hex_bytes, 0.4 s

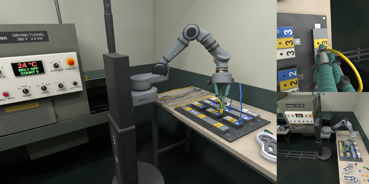R 453 404 787, -12 90 -43, -31 -44 -84, 16. Base. Camera 1385, -2 34 94, 100 5 0

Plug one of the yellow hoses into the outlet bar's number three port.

80C7E698179379A7CAFFF800800800
